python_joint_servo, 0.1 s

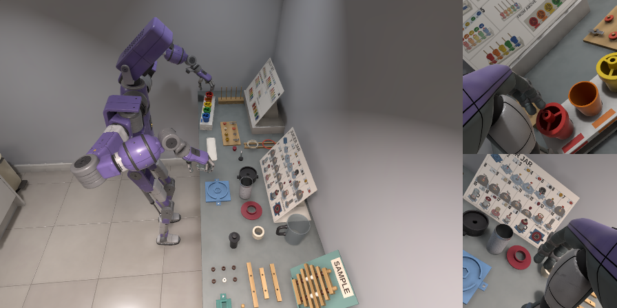R joints 92 111 -69 133 -93 66 -154, 292 -391 1192, 0 1 -100, 100 0 0, 56, tips 15 11 124, 24 82 125, 6 82 126, -10 40 66. L joints 63 96 -84 88 124 -31 -46, 347 534 990, 0 0 -100, -96 27 0, 57, tips 15 -11 124, 24 -82 125, 6 -83 126, -10 -40 66. Torso joints 540. Base. Camera 310 -1147 2070, 10 69 -72, 99 -10 4
right.servo_j([1.604, 1.944, -1.210, 2.330, -1.617, 1.153, -2.695])
right.gripper.move(0.056)
right.move_thumb(0.015, 0.011, 0.124)
right.move_index(0.024, 0.082, 0.125)
right.move_middle(0.006, 0.082, 0.126)
right.move_ring(-0.010, 0.040, 0.066)
left.servo_j([1.107, 1.674, -1.474, 1.529, 2.166, -0.543, -0.799])
left.gripper.move(0.057)
left.move_thumb(0.015, -0.011, 0.124)
left.move_index(0.024, -0.082, 0.125)
left.move_middle(0.006, -0.083, 0.126)
left.move_ring(-0.010, -0.040, 0.066)
torso.move(0.540)
base.move(0.000, 0.000, 0.000)

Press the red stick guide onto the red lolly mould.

right.servo_j([1.603, 1.942, -1.210, 2.328, -1.618, 1.153, -2.694])
right.move_ring(-0.010, 0.040, 0.065)
left.servo_j([1.104, 1.685, -1.497, 1.522, 2.219, -0.534, -0.858])
left.gripper.move(0.058)
left.move_index(0.023, -0.082, 0.125)
